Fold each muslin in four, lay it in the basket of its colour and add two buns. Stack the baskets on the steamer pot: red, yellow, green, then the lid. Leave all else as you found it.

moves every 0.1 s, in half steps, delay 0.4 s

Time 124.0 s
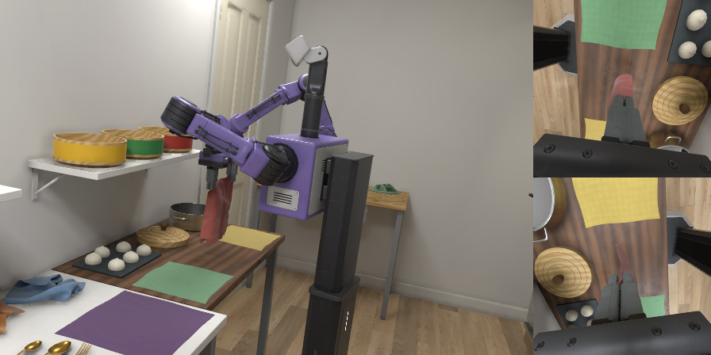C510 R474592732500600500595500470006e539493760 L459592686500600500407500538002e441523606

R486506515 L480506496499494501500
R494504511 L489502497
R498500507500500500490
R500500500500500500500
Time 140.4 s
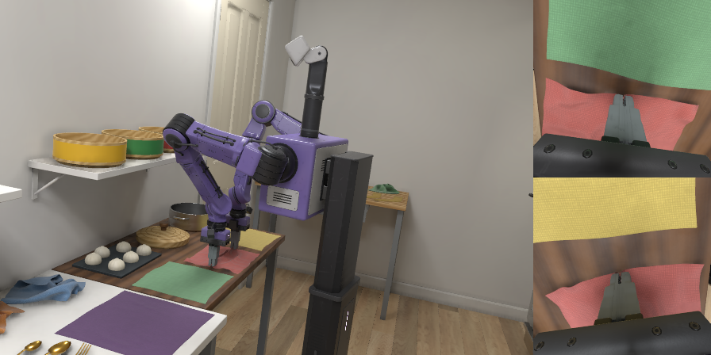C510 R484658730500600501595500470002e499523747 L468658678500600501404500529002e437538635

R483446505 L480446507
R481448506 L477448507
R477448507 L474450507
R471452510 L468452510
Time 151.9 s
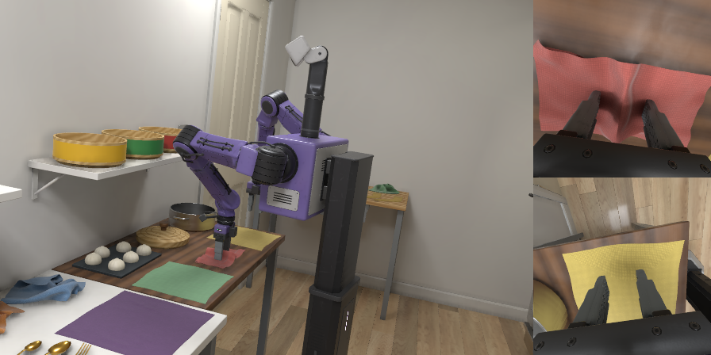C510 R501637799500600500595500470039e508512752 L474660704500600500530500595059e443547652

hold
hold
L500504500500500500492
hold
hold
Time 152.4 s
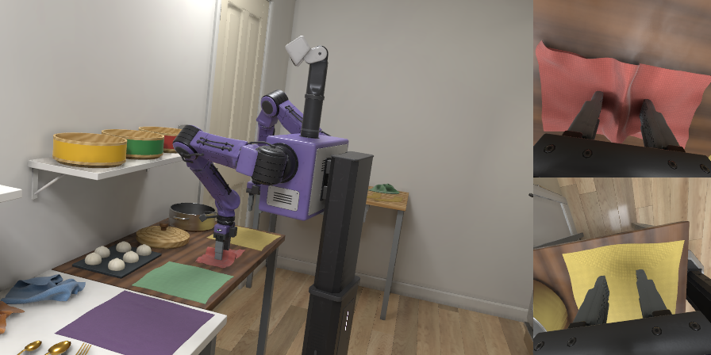C510 R501637799500600500595500470039e508512752 L474660704500600500530500595053e443547652

hold
L500504500500500500493
hold
hold
hold
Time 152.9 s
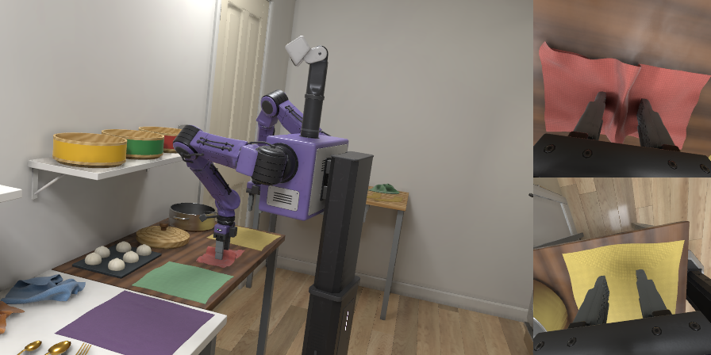C510 R501637799500600500595500470039e508512752 L474660704500600500530500595045e443547652

hold
hold
L499502499500500500491
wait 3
L500502500500498500494
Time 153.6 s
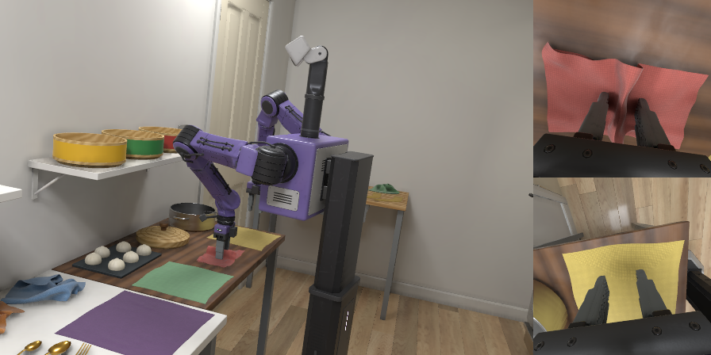C510 R501637799500600500595500470039e508512752 L474660704499600500530500595038e443547652

hold
hold
hold
L499502499500500500492
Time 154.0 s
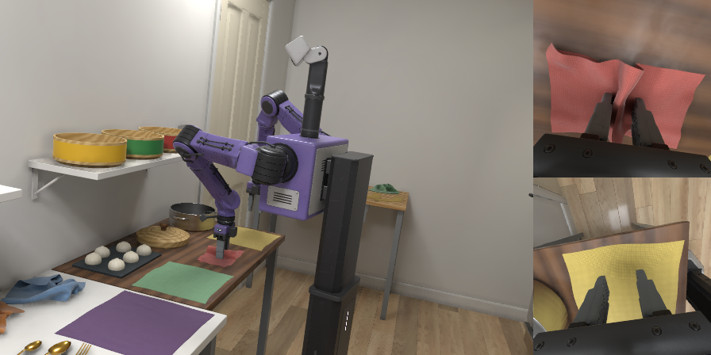C510 R501637799500600500595500470039e508512752 L474660704499600500531500595024e443547652

hold
L499502499
hold
L499502499500500500494
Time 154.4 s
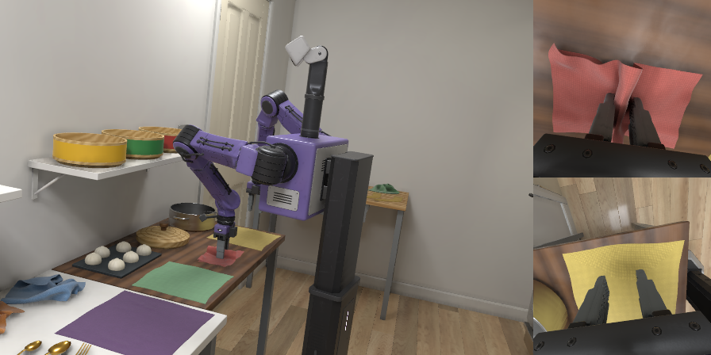C510 R501637799500600500595500470039e508512752 L474660704499600500530500595024e443547652

hold
hold
hold
L499502499500500500495
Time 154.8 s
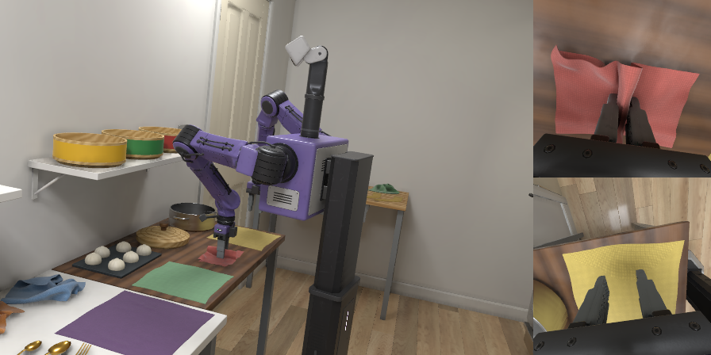C510 R501637799500600500595500470039e508512752 L474660704500600501530500595016e443547652

hold
hold
hold
hold
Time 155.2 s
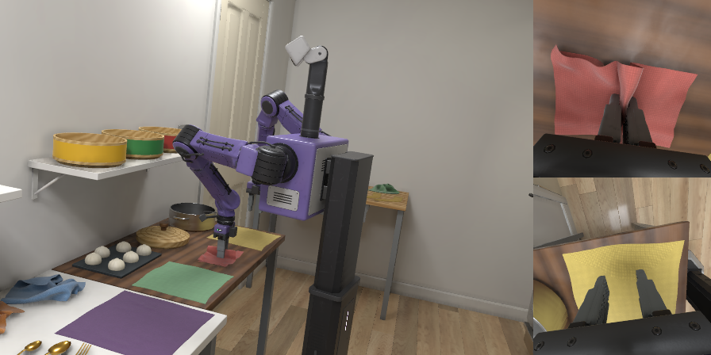C510 R501637799500600500595500470039e508512752 L474660704500600501530499595010e443547652

hold
hold
hold
L500502500
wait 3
L499496499
L499488499
L499480499
L501472499
L501468499
L501466501
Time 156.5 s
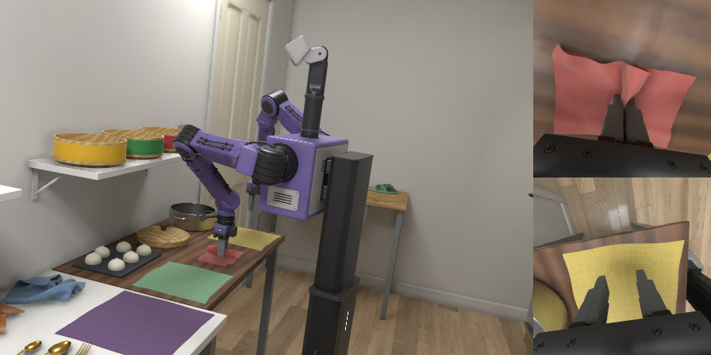C510 R501637799500600500595500470039e508512752 L474660704500600501530499595007e443547652

L500468500e496480487
L500468500e496484487
L500474500
L500478500
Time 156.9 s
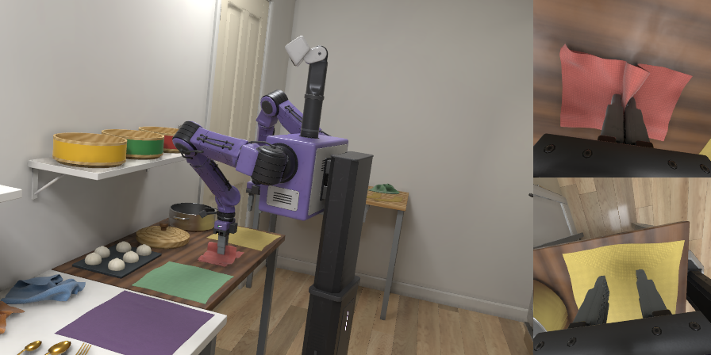C510 R501637799500600500595500470039e508512752 L474655704500600501530499595007e442544651

hold
hold
hold
L500500500
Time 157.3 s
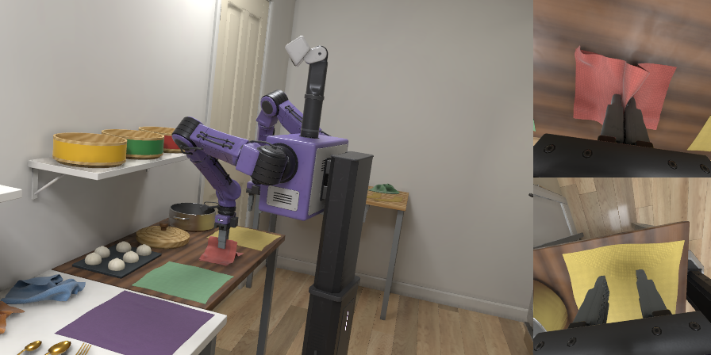C510 R501637799500600500595500470039e508512752 L474650704500600501530499595007e442540649

hold
L500498500
L500490500
L500480500
L499466501
L496454501
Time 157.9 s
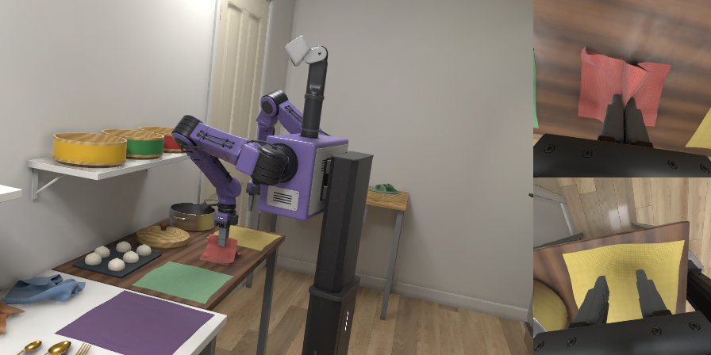C510 R501637799500600500595500470039e508512752 L474648704500600501530499595007e442539648

L496446501
L496444501
L496444501e501472480
L496446501e500474479
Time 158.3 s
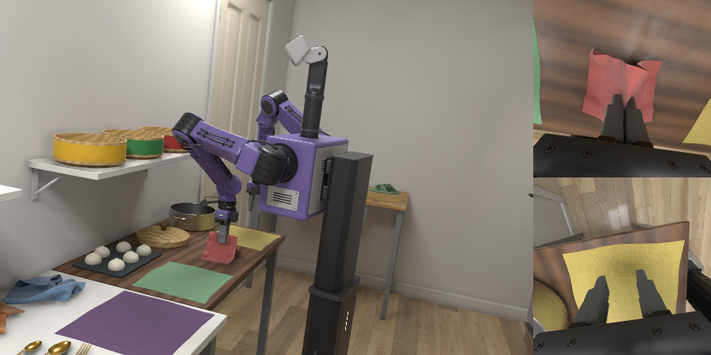C510 R501637799500600500595500470039e508512752 L474644705500600501530499595007e442537647

L496446501e501472477
L497448500499500499500e504476483
L497454500
L499464501
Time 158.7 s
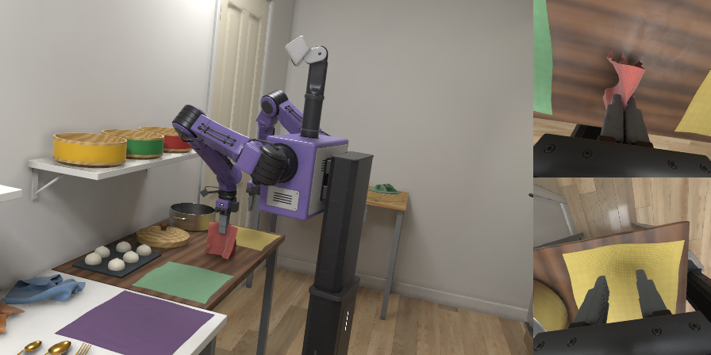C510 R501637799500600500595500470039e508512752 L473635705499600501530499595007e442531644

L499480501
hold
L500498500
hold
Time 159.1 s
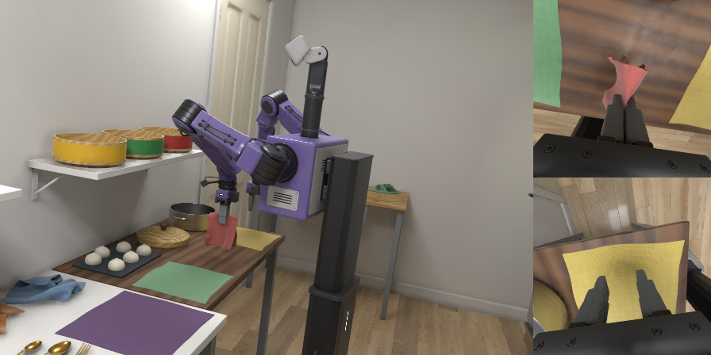C510 R501637799500600500595500470039e508512752 L472626705500600501530499595007e443526640

hold
hold
hold
hold
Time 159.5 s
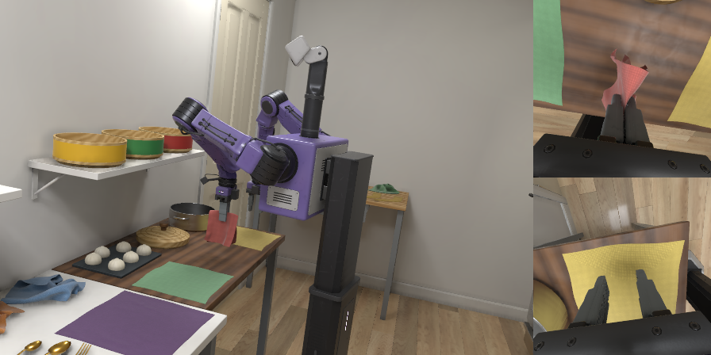C510 R501637799500600500595500470039e508512752 L472624705500600500530500595007e443525640

hold
hold
hold
hold
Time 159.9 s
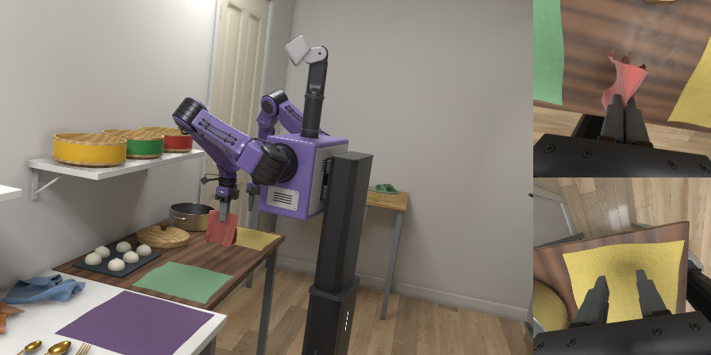C510 R501637799500600500595500470039e508512752 L472624705500600500530500595007e443525640

hold
hold
L497478497500496500500
L495454494500490500500
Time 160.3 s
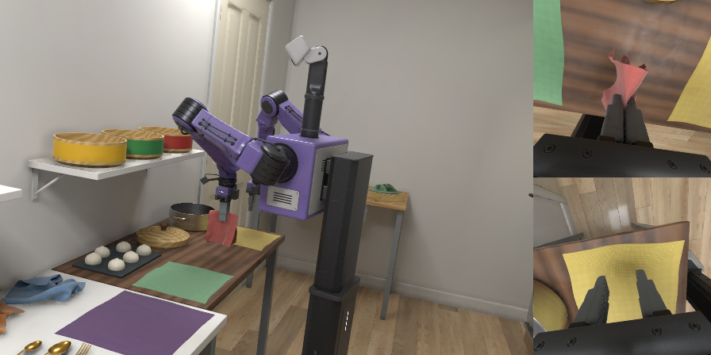C510 R501637799500600500595500470039e508512752 L472624705500600500530500595007e443525640

L489420491500482500500
L488400487500476500500e515446451
L485384484500474500500e519442443
L485380484500472500500e523444442
L482378483499472501500e528444445
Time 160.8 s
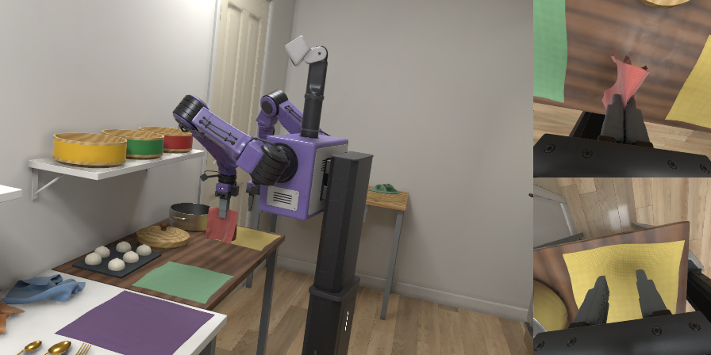C510 R501637799500600500595500470039e508512752 L472619705500600501527499596007e443523638

L482378483499472501500
L481378485500472500500
L479378486503470500500
L477380486507468502500
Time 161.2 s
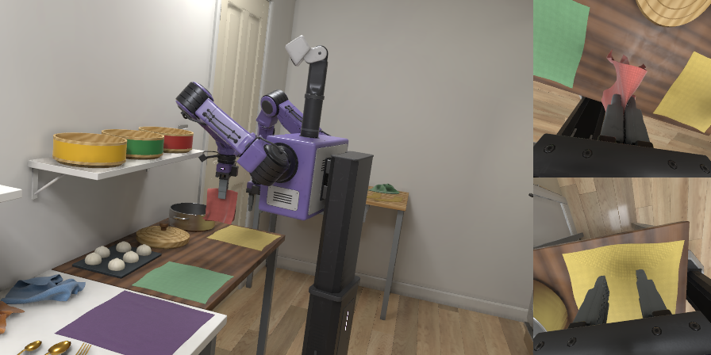C510 R501637799500600500595500470039e508512752 L469600702500600501511499599007e447513629

L472380487510468505500e537464448
L470380487511468506500e537470451
L470380487511468506500e536472457
L470380487511468506500e542472463
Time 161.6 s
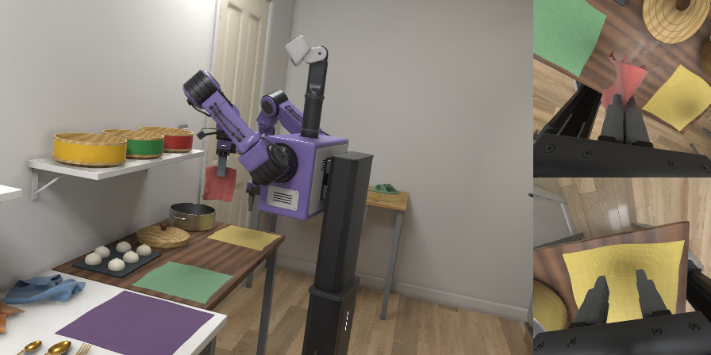C510 R501637799500600500595500470039e508512752 L466578699499600502494498600006e453504619

L468382488511468506500e543474470
L461384495511466506500e539476481
L455390503512466508500e524484494
L442406520515468508500e504494510
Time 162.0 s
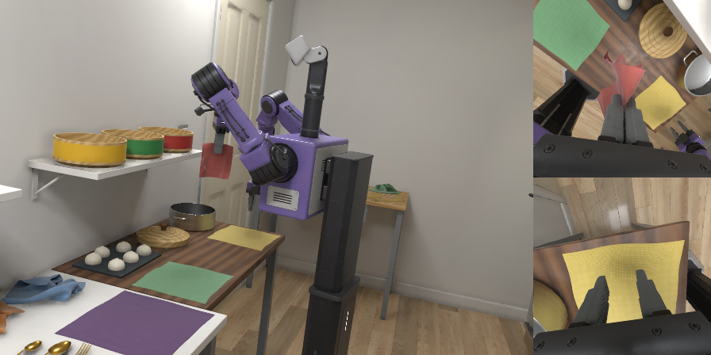C510 R501637799500600500595500470039e508512752 L460557697494599508474490596006e459498610

L432424535518474508500e493500522
L421446550518480508500e488504535
L416464559518484511500e486504542
L416478565518488511500
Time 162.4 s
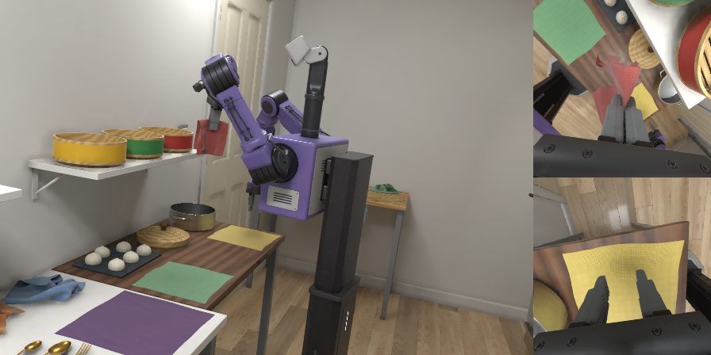C510 R501636799500600500595500470039e508512752 L454537696488598514456482588006e466494606

L417486569518490511500
L417490569518490511500
L417492572518490511500
L420494572519490510500
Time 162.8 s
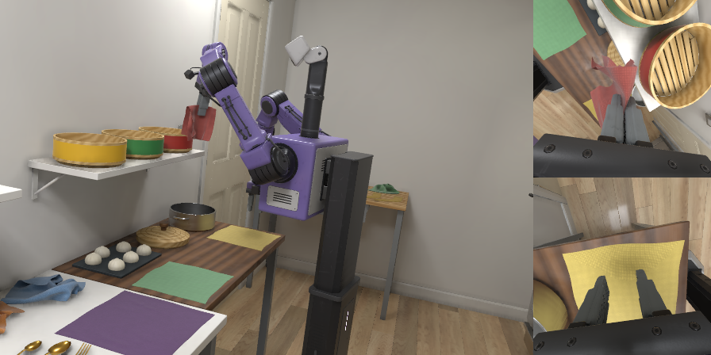C510 R501637799500600500595500470039e508512752 L440527705481596522447471579006e464494611

L424496571519490510500
L431500564516492509500
L440502556511496509500
L448506552508500509500
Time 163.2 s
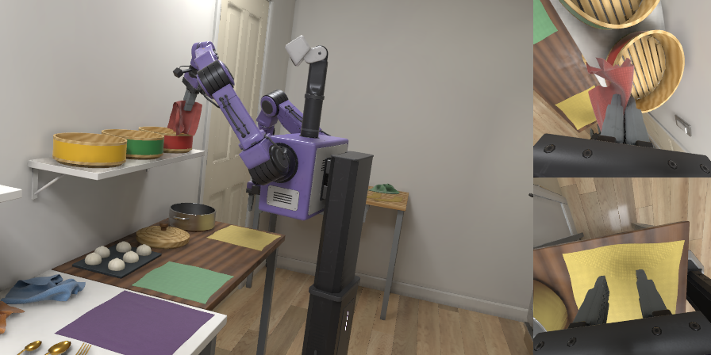C510 R501637799500600500595500470039e508512752 L425525717474592530444460573006e461496620

L453508553507500507500
L455512554507500507500
L456512553508500506500
L462510545
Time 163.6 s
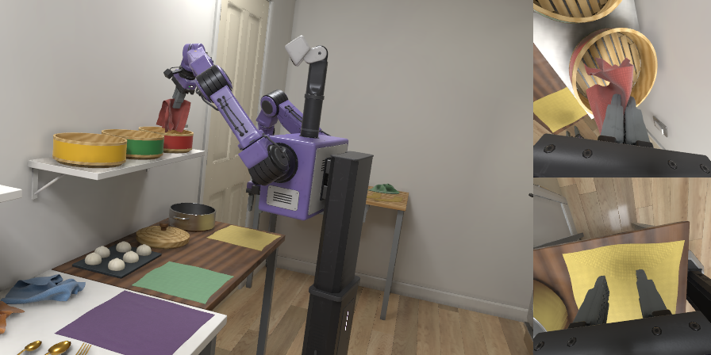C510 R501637799500600500595500470039e508512752 L414525727469588536443452566006e459499630

L471508534504500504500
L483504520503500503500
hold
hold
